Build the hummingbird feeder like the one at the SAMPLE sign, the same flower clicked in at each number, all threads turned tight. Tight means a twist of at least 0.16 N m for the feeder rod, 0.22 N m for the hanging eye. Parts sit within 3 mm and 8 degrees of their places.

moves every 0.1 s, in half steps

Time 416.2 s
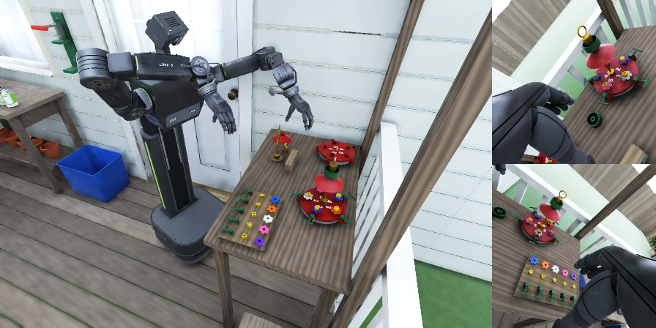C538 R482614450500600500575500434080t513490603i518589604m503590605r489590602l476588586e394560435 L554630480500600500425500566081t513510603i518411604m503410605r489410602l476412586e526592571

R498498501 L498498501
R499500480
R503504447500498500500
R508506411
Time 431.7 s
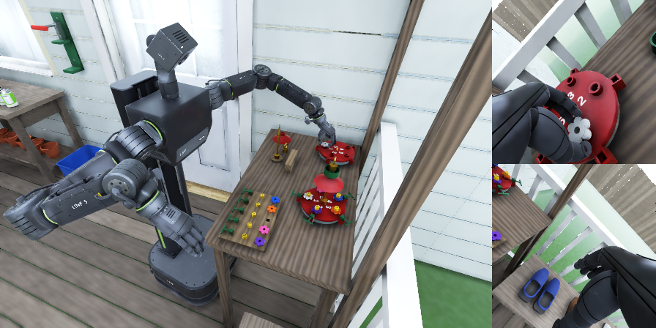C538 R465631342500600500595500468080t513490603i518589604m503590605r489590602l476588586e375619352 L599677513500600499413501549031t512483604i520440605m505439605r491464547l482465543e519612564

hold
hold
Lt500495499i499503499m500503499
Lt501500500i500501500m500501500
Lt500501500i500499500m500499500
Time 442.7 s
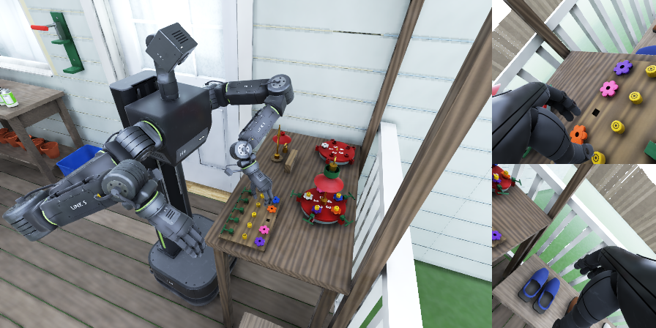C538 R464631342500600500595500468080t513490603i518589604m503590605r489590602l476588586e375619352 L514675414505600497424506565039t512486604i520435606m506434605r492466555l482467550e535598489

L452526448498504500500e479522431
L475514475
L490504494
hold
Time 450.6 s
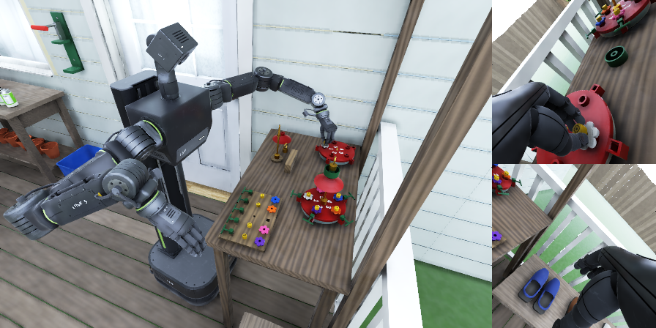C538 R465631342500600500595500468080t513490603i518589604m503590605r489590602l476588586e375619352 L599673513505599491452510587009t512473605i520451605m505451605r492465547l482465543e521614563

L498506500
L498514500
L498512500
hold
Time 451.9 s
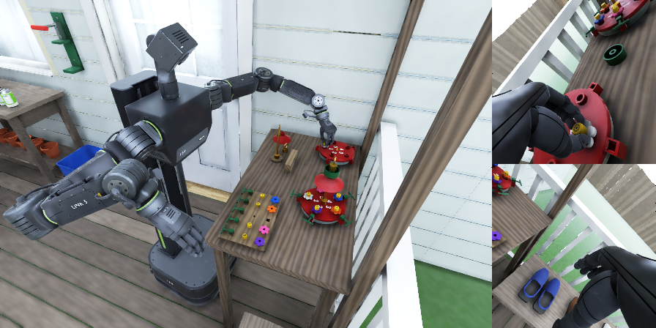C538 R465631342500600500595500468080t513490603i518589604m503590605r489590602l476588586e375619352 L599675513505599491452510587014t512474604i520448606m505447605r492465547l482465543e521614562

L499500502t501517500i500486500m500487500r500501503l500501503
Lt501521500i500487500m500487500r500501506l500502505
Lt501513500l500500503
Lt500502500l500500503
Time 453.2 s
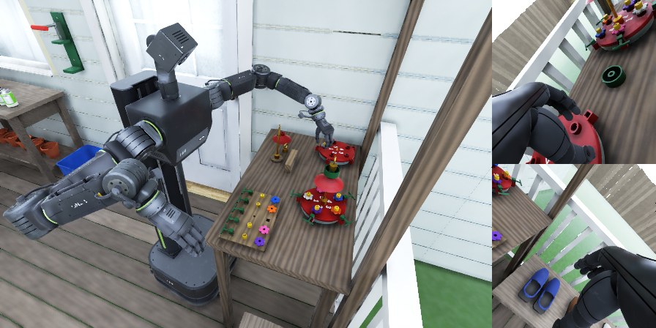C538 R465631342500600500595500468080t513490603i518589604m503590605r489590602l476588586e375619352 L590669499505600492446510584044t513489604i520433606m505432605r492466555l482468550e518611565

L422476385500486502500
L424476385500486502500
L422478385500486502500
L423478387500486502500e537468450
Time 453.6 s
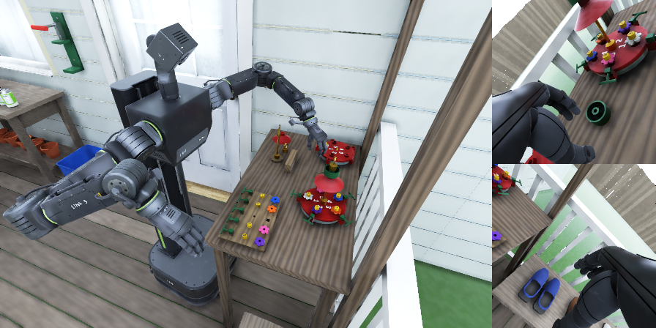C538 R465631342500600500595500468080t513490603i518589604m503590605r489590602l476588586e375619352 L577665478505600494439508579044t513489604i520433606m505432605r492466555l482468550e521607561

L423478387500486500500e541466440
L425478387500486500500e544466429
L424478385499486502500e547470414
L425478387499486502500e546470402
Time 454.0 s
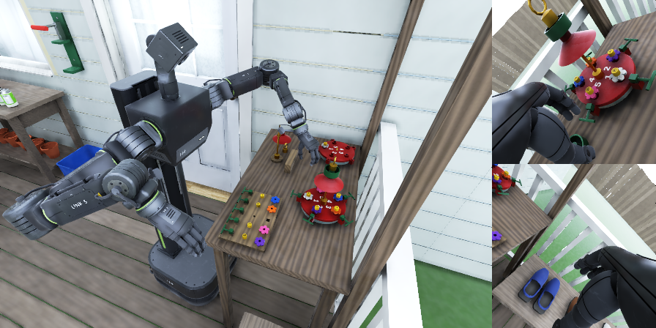C538 R465631342500600500595500468080t513490603i518589604m503590605r489590602l476588586e375619352 L563661458505600495433507573044t513489604i520433606m505432605r492466555l482468550e529601549

L423478387499486502500e542468393
L423478387500486502500e536468380
L423482387500486502500e530472369
L423488387500486502500e521480359
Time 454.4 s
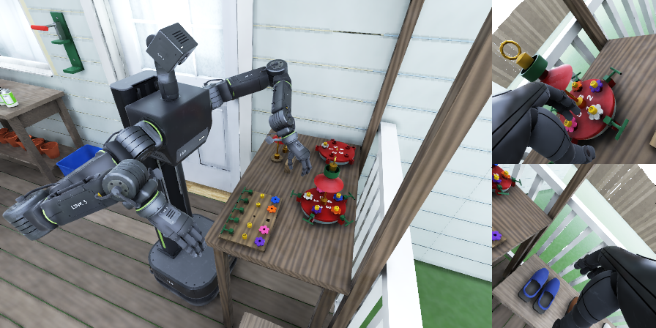C538 R465631342500600500595501468080t513490603i518589604m503590605r489590602l476588586e375619352 L549657437504600496426506567044t513489604i520433606m505432605r492466555l482468550e536595528

L425504389500486502500e512488357
L426522391500486500500e503504355
L426538393500486500500e495520355
L429548394498486500500e483526356
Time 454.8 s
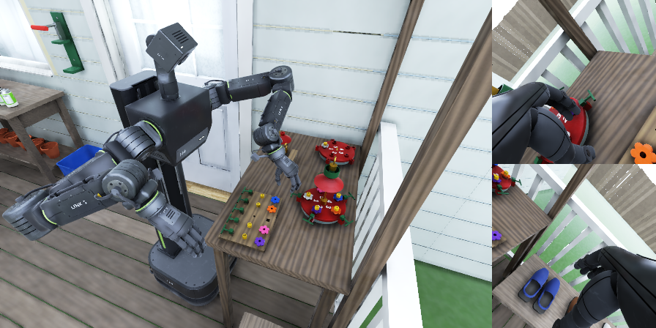C538 R465631342500600500595501468080t513490603i518589604m503590605r489590602l476588586e375619352 L536660416504600498420505560044t513489604i520433606m505432605r492466555l482468550e537595502

L429552396499488502500e464510354
L430554398499488502500e453516359
L430552398500488500500e444528365
L430552398500486500500e446564381
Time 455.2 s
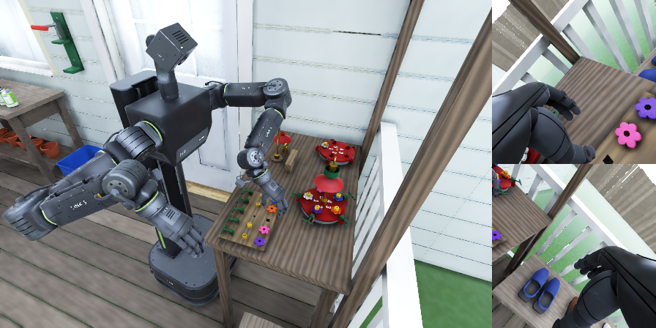C538 R464631342500600500595500468080t513490603i518589604m503590605r489590602l476588586e375619352 L523670397503600498415503553044t513489604i520433606m505432605r492466555l482468550e530599476

L438548406498488500500e449584401
L448540422498490500500e458596428
L464528447498494500500e465578451
L482514476
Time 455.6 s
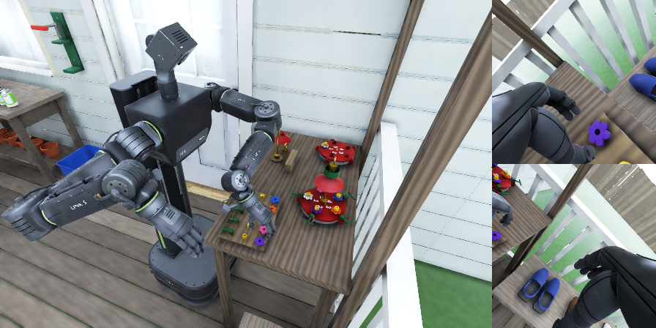C538 R465631342500600500595500468080t513490603i518589604m503590605r489590602l476588586e375619352 L513678381502600499412502548044t513489604i520433606m505432605r492466555l482468550e521613461

hold
hold
hold
L500500502
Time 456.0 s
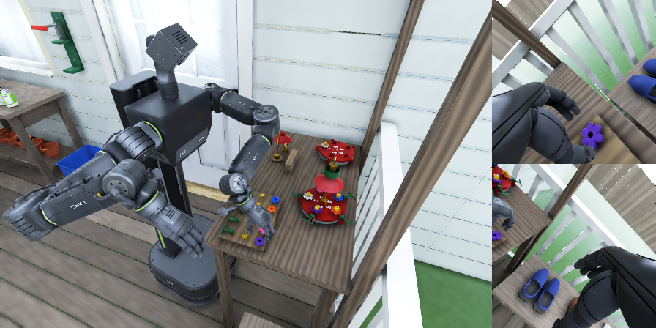C538 R465631342500600500595500468080t513490603i518589604m503590605r489590602l476588586e375619352 L512678380502600498412503547044t513489604i520433606m505432605r492466555l482468550e521615460

L500510502
L502528501e498536500
L504540501500498500500e496554501
L505544503e494564501
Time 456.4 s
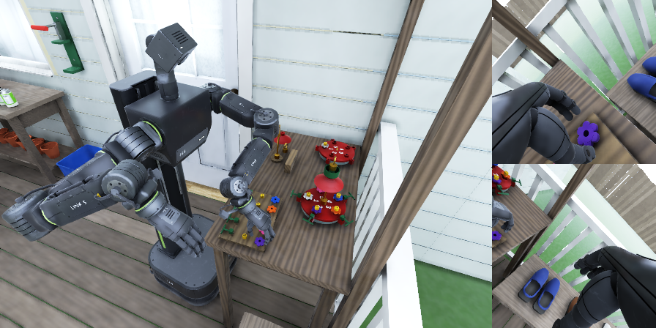C538 R464631342500600500595500468080t513490603i518589604m503590605r489590602l476588586e375619352 L513682380502600499412503547044t513489604i520433606m505432605r492466555l482468550e521620460

L501536504e494550501
Le496530501
L499506502
hold
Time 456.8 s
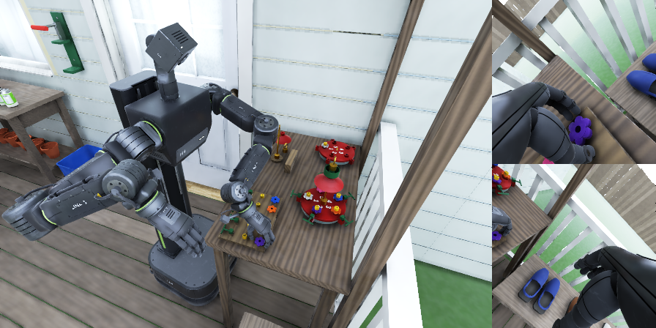C538 R464631342500600500595500468080t513490603i518589604m503590605r489590602l476588586e375619352 L513687380502600498411503546044t513489604i520433606m505432605r492466555l482468550e520626461

Lt499500500
hold
Lt500495500i500506500m500506500
Lt500489500i500511500m500511500
Lt500495500i500502500m500502500
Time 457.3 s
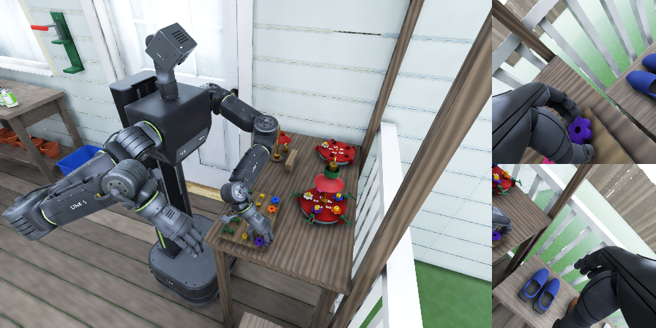C538 R464631342500600500595500468080t513490603i518589604m503590605r489590602l476588586e375619352 L513687380502600498412502547034t513485605i520439606m505439606r492466555l482468550e520626461

Lt501490499i499503499m500502499r500500498l500499498
Lt501489498i499504498m500503498l501500498
Lr500500498l501500498
L501488504t501488498i500505499m500504499r500500498l501500498
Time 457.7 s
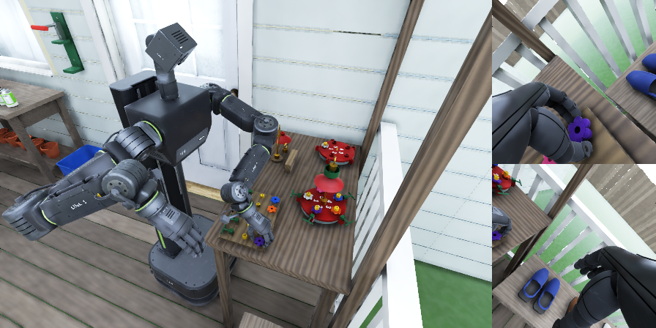C538 R464631342500600500595500468080t513490603i518589604m503590605r489590602l476588586e375619352 L513687380502600498412502547032t513483604i520439605m505439604r492466553l483467548e520626461

L504462507r500500498e509464504
L519438526m500504499r500500498l500500498e526440520
L541430558t500490498r500500498l500500498e544418547
L562432584m500505499r500500498e553396573
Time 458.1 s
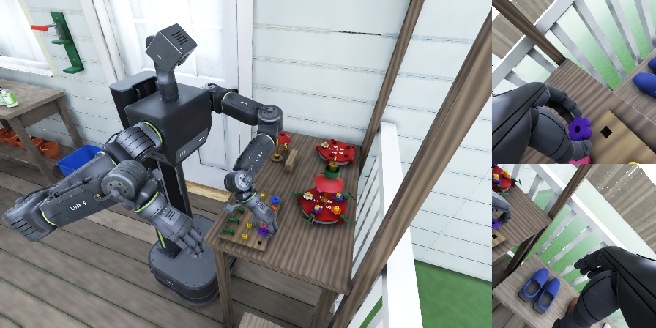C538 R464631342500600500595500468080t513490603i518589604m503590605r489590602l476588586e375619352 L518677386503600498412503547031t513482604i520439605m505438605r492466550l482467545e524618465

L574434599500502500500e548382585
L579436602r500500498l500499498e540392595
L577436605e539430608
L577436603e537458618
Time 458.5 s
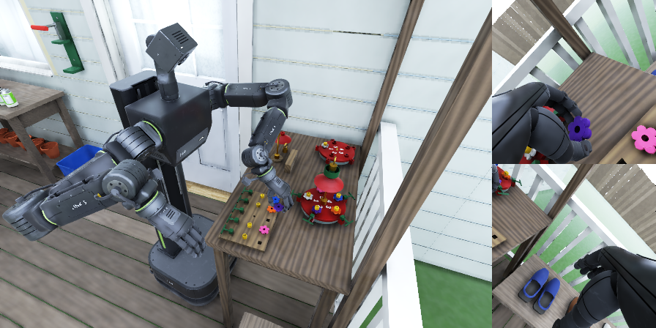C538 R464631342500600500595500468080t513490603i518589604m503590605r489590602l476588586e375619352 L532666404503600497412504548031t512482604i520439605m505438605r492466548l482466544e533600482

L577436605r500499499l500499499e530470622
L577438605e519470621
L577438603
L579442602
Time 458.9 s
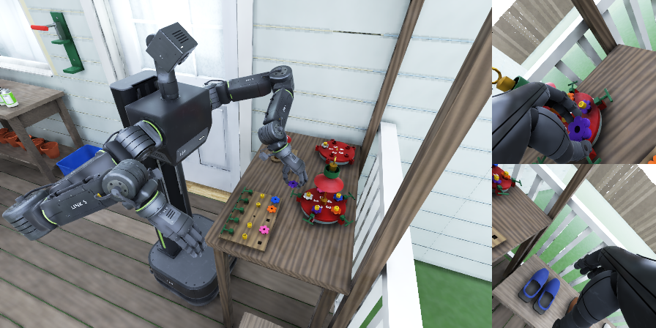C538 R465631342500600500595500468080t513490603i518589604m503590605r489590602l476588586e375619352 L546655422503600498412504548031t512482604i520439605m505438605r492465548l482465543e537594505

L579448604t501490498r499499499
L580468608e489498616
L583494609502500500500e486512611
L583514611e484524601
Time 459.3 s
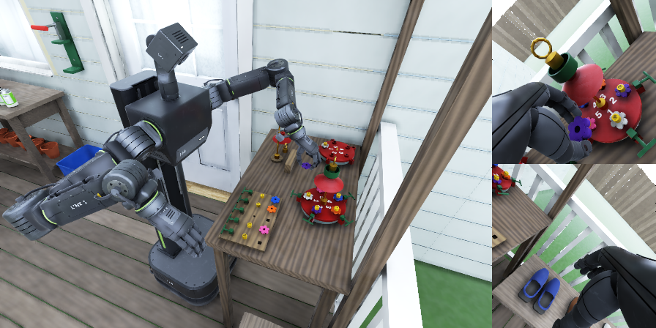C538 R464631342500600500595500468080t513490603i518589604m503590605r489590602l476588586e375619352 L560650441503600498412503548031t513482604i520439605m505438605r491464547l482465543e536594526

L583526611e480530595
L583530609
L583530609500500500500
L583530609
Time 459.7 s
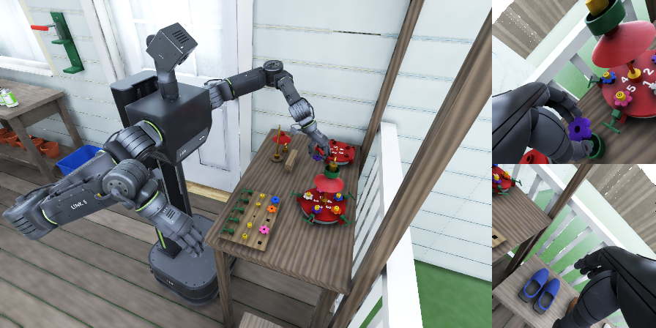C538 R465631342500600500595500468080t513490603i518589604m503590605r489590602l476588586e375619352 L576656460502600498412503548031t513482604i520439605m505438605r491464547l482465543e532600543

L583528609
L583530609e475520549
L581528610501502498500
L583528609
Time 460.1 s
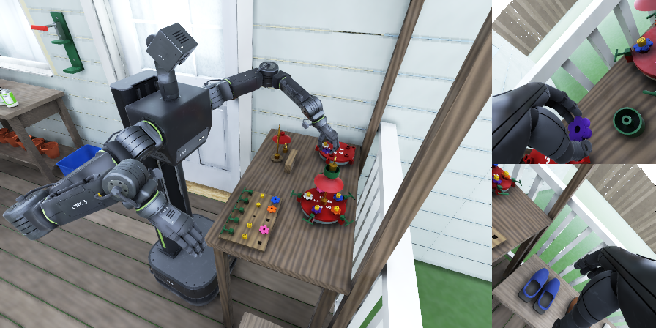C538 R465631342500600500595500468080t513490603i518589604m503590605r489590602l476588586e375619352 L591661480502600498413503549031t513482604i520439605m505438605r491464547l482465543e527605553

L580528608
L570534592
L550544568
L528540538
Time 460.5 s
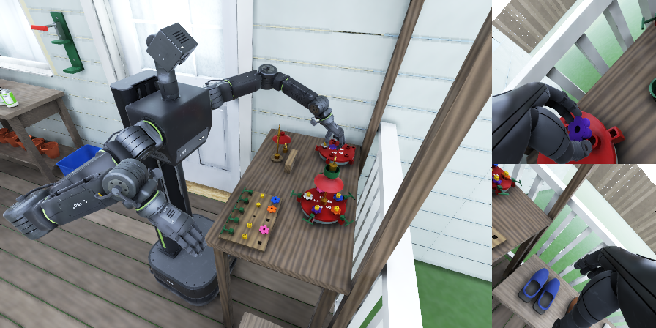C538 R465631342500600500595500468080t513490603i518589604m503590605r489590602l476588586e375619352 L603668495502600498413503549031t513482604i520439605m505438605r491464547l482465543e526609556

L511524518
hold
L498500500500500500500
hold
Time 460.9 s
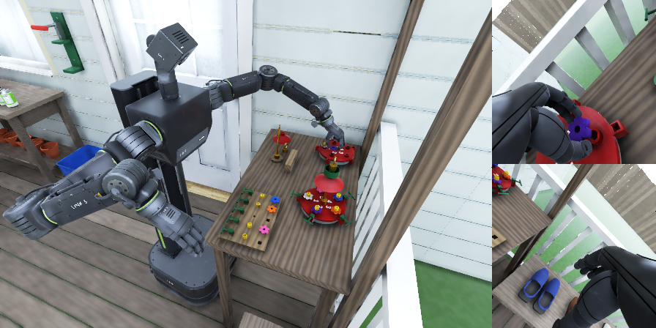C538 R465631342500600500595500468080t513490603i518589604m503590605r489590602l476588586e375619352 L604670497503600499413503549031t513482604i520439605m505438605r491464547l482465543e526610555

hold
hold
L498512499501500504500
L500526498502500508500
L500528498
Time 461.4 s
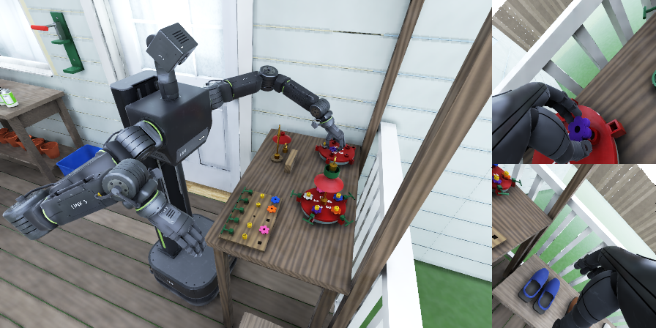C538 R465631342500600500595500468080t513490603i518589604m503590605r489590602l476588586e375619352 L604673496500600499413501549031t513482604i520439605m505438605r491464547l482465543e527610554

L500522500
L498516500e504498493
L498512500
hold
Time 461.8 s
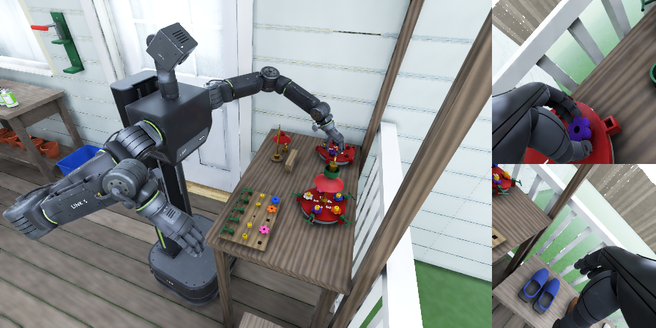C538 R465631342500600500595500468080t513490603i518589604m503590605r489590602l476588586e375619352 L604676496499600499413499549031t512482604i520439605m505439605r491464547l482465543e528610553

L498506500
L498502500
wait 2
Lt501495500i499502500m500503500
Lt500499500i500501500m500501500
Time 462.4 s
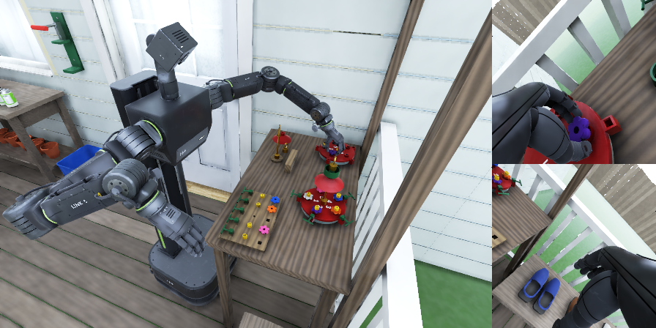C538 R465631342500600500595500468080t513490603i518589604m503590605r489590602l476588586e375619352 L604676496499600499413500549032t512483604i520439605m505438605r491464547l482465543e528610553

Lt500501500i500499500m500499500
Lt500501500i500498500m500498500
Lt500502500i500497500m500497500
L496498501t500503500i500497500m500497500
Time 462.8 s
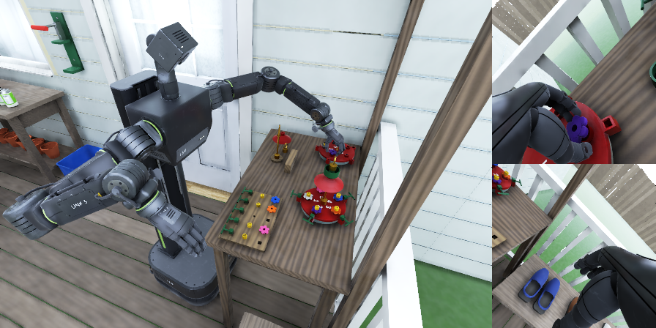C538 R465631342500600500595500468080t513490603i518589604m503590605r489590602l476588586e375619352 L604677496499600499413499549036t512485604i520436605m505435605r491464547l482465543e528611553

Lt500505500i500495500m500495500r500500502l500500502
Lt501504500m500497500r500501503l500501503
Lr500501506l500502505
Lr500501505
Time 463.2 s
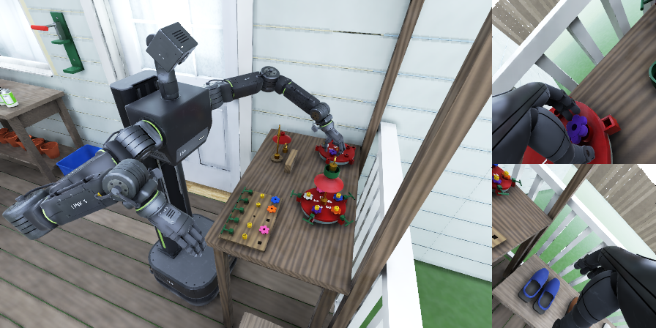C538 R465631342500600500595500468080t513490603i518589604m503590605r489590602l476588586e375619352 L604676496499600499413499549044t512489604i520432605m505432605r491466552l482467547e528610553

Lr500500503l500500503
Lr500500502l501500501
Ll501500501
Ll501500501
L500488500500500498500r500500501l500500501
L500474500499500494500
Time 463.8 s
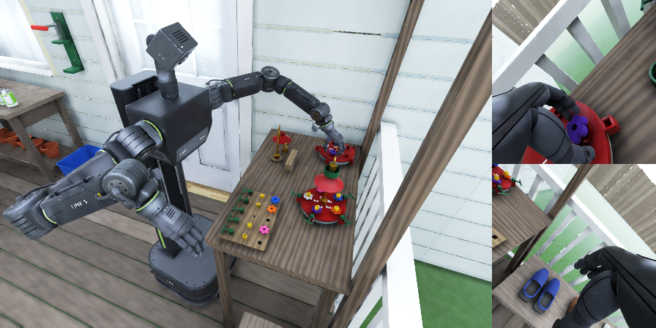C538 R465631342500600500595500468080t513490603i518589604m503590605r489590602l476588586e375619352 L604676496499600499413500549045t513489604i520432605m505432605r491466555l482467549e528610553

L500470500498500492500r500501501
hold
hold
L500496502
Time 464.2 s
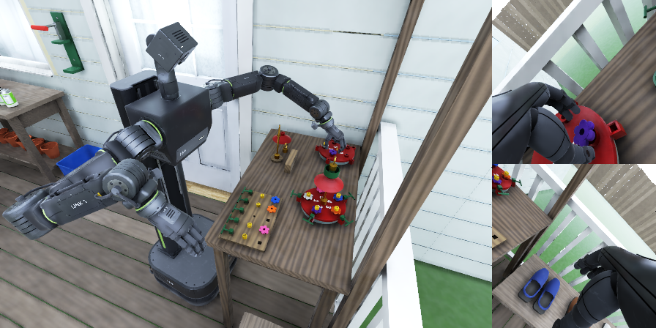C538 R465631342500600500595500468080t513490603i518589604m503590605r489590602l476588586e375619352 L604672496503600499413503549045t513489604i520432605m505432605r491466556l482467550e527610554

hold
hold
Lt500494500i500506500m500506500
L496500501t500489500i500511500m500511500
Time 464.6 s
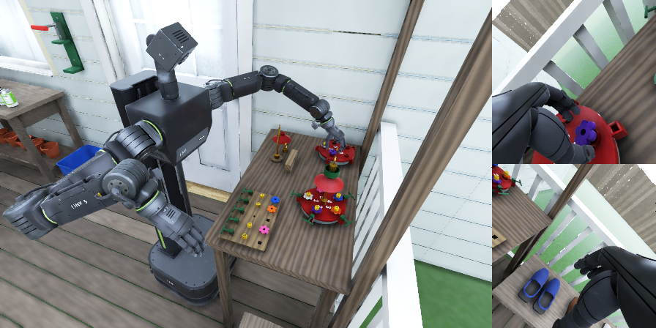C538 R465631342500600500595500468080t513490603i518589604m503590605r489590602l476588586e375619352 L604672496503600499413503549039t513486604i520435605m505435605r491467556l482467550e527610554

Lt500488500i500512500m500512500
Lt500489500i499510500m500510500
Lt501493498i499504499m500504498r500500499
Lt500501500i500501500m500502500r500499500
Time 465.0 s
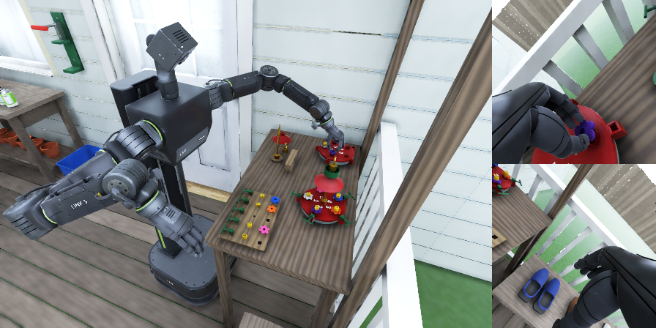C538 R465631342500600500595500468080t513490603i518589604m503590605r489590602l476588586e375619352 L604672496502600499413503549015t513474604i520446605m505446604r491466555l482467550e527610554

Lt500501500i500501500m500501500
Lt501487496i499507498m500507498r500500499l501500499
Lt500500501i500501500m500501500r500501500l501500500
Lt500497500i500501500m500501500
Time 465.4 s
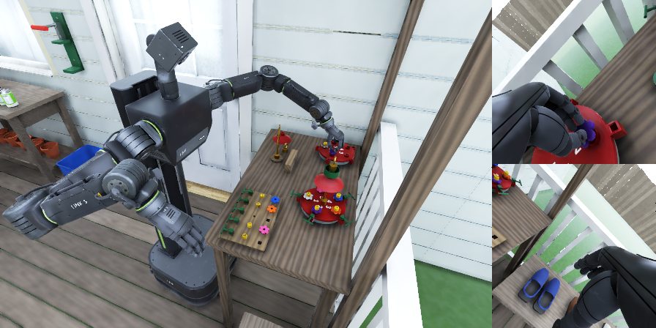C538 R465631342500600500595500468080t513490603i518589604m503590605r489590602l476588586e375619352 L604672496502600499413503549009t513471603i519449604m505450604r492467555l482467549e527610554

Lt501488496i499506499m500506498r500500498l500500499
Lt500499500i500499500m500501500r500499500l500500501
Lt499506501i501497501m500497501l500500501
Lt499510503m500495502r500500501
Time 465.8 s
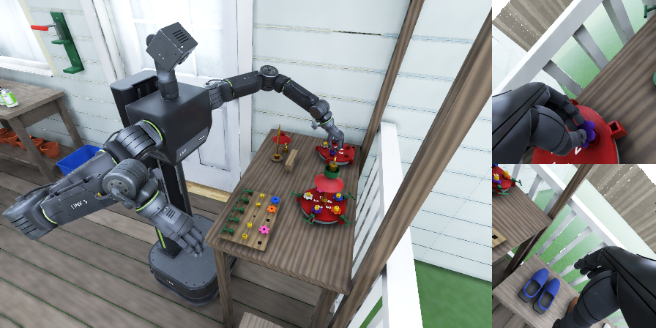C538 R465631342500600500595500468080t513490603i518589604m503590605r489590602l476588586e375619352 L604672496502600499413503549009t513470603i520449605m505450604r492466555l482467550e527610554

hold
hold
L498502500
L498508500
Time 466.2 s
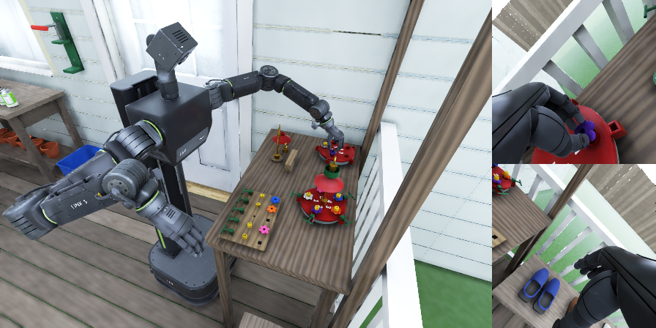C538 R465631342500600500595500468080t513490603i518589604m503590605r489590602l476588586e375619352 L604673496502600499413503549013t513474605i520448605m505448605r492466555l482467550e527610554

L498514500
L498520500
L499524502t500499500
L499528502
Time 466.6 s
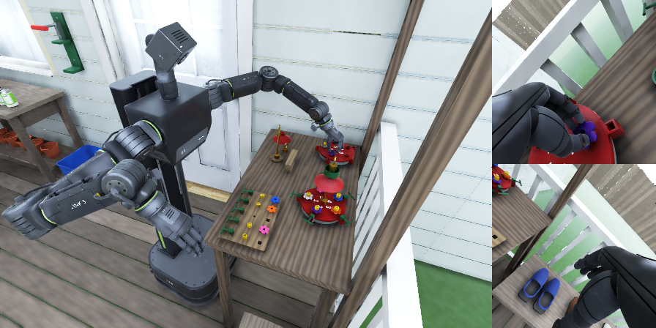C538 R464631342500600500595500468080t513490603i518589604m503590605r489590602l476588586e375619352 L604675496503600498413504549013t513474605i520448605m505449604r492466555l482467550e527610554

L499528502m500499501
hold
hold
Lm501498502
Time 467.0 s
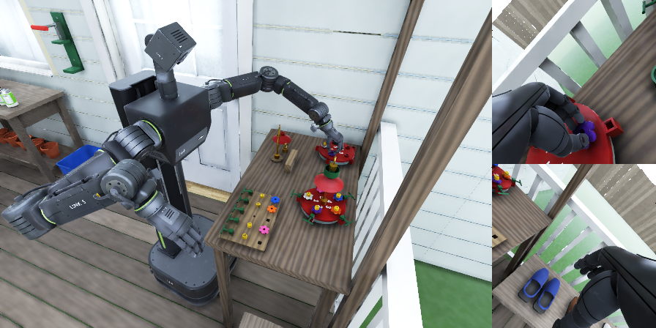C538 R464631342500600500595500468080t513490603i518589604m503590605r489590602l476588586e375619352 L604675496503600498413504549013t513474604i520448605m505448605r492466555l482467550e528611553

hold
hold
L500508502t500506500i499493501m501491502
L500498502t500513499i500486500m501484501
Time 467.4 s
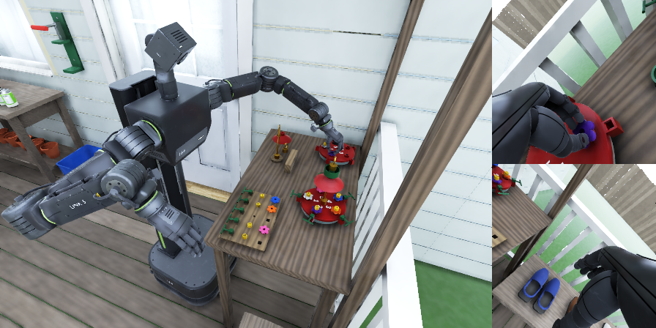C538 R464631342500600500595500468080t513490603i518589604m503590605r489590602l476588586e375619352 L604675496503600499413503549016t513474604i520445605m506446605r492466555l482467550e528611553

L500496502t500519500i499482500m500479501
L500494502t500518500i500489500m500481500
Lt500506500i500498500m499497499
L496492501t500498500m500505499
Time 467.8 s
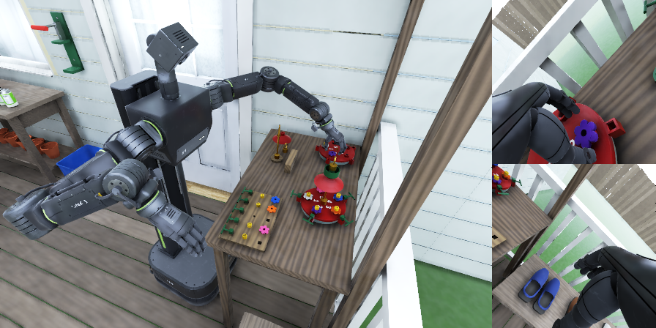C538 R465631342500600500595500468080t513490603i518589604m503590605r489590602l476588586e375619352 L604675496502600499413503549049t513491604i520432606m505429605r492466555l482467550e527611554

L496496501i500503500m500506500
L498500500m500503500
L498506500
L498512500
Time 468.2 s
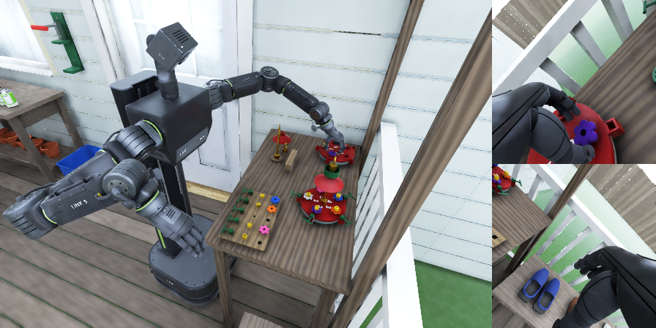C538 R465631342500600500595500468080t513490603i518589604m503590605r489590602l476588586e375619352 L604675496503600499413503549042t513488604i520434606m506433605r492466555l482467550e527611554

L498516500
L498516500
L498512500
hold
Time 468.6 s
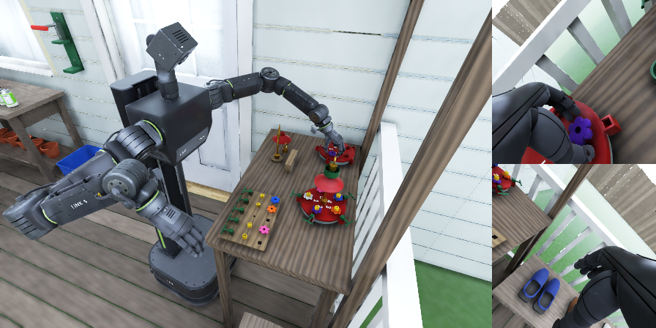C538 R465631342500600500595500468080t513490603i518589604m503590605r489590602l476588586e375619352 L604678496502600499413503549042t513488604i520434606m506433605r492466555l482467550e528612553

hold
hold
Lt500498500i500503500m500503500
Lt500492500i500505500m500508500
Lt500490500i500506500m500505500
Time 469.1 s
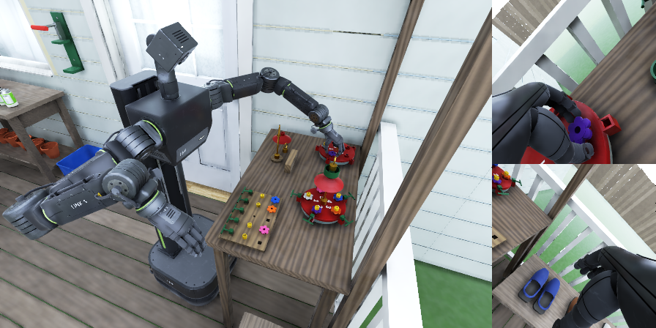C538 R465631342500600500595500468080t513490603i518589604m503590605r489590602l476588586e375619352 L604678496502600499413503549034t513485604i520438606m505438605r492466555l482467550e528612553

Lt500500501i500506500m500505500
Lt500499500i500501500m500501500
Lt500494499i500503499m500503499r500500499l500500499
Li500502499m500502499r500500497l500500498
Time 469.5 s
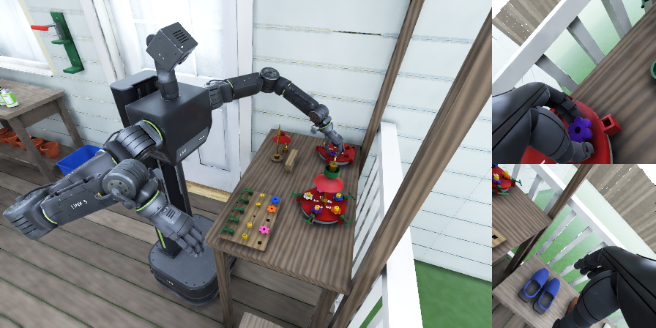C538 R465631342500600500595500468080t513490603i518589604m503590605r489590602l476588586e375619352 L604678496502600499413503549032t513484605i520440605m505440605r492466555l482467550e528612553

L499496502t500492498i500504499m500503499
L498492500l501500498
Lt501493499r500500498l501500498
Lr500500498
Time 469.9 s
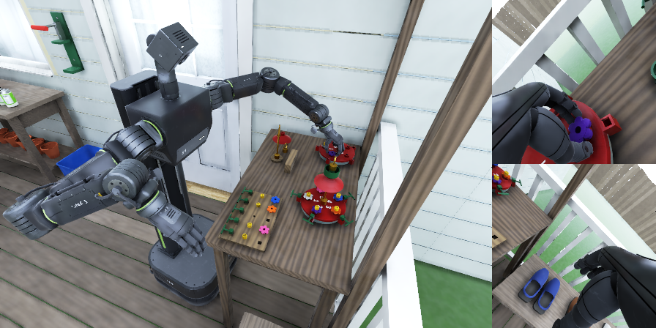C538 R465631342499600500595501468080t513490603i518589604m503590605r489590602l476588586e375619352 L604678496502600499413503549032t513484604i520440605m506440605r492466551l483467547e528612553

L498494500
Lr500499498l500499499
hold
Lt500495500i499503500
Lt500498500i500501500m500501500r500500501l500501500
Lt500501500i500499500m500499500r500501501
Lm500498500
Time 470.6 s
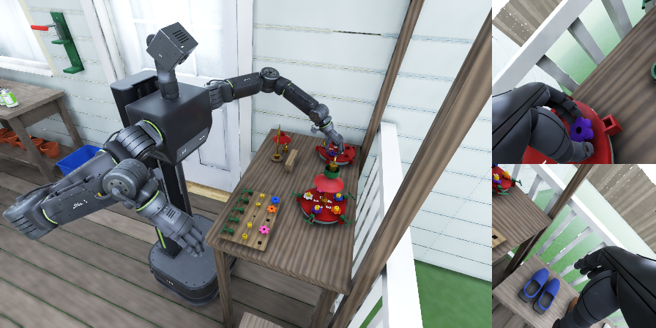C538 R465631342500600500595500468080t513490603i518589604m503590605r489590602l476588586e375619352 L604677496503600499413503549033t513485605i520439606m506439605r492466551l482467546e528612553

Lt500502500i500498500m500498500
Lt500502500i500497500m500497500
Lt500503500i500496500m500496500l501500501
Lt500501500r500500502
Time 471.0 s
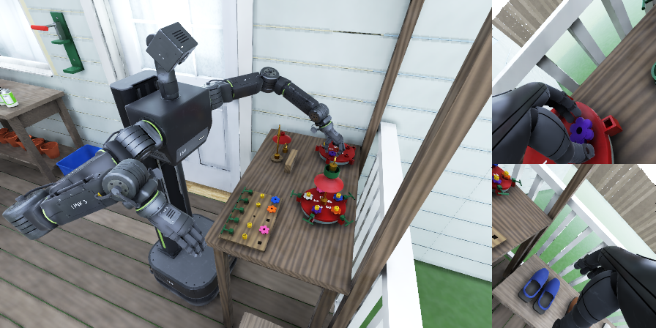C538 R465631342500600500595500468080t513490603i518589604m503590605r489590602l476588586e375619352 L604677496503600499413503549039t513487605i520436606m506436605r492466551l482467546e528612553

Lr500499503l500500502
Ll500500503
L496494499r500500502
L487472491r500500502
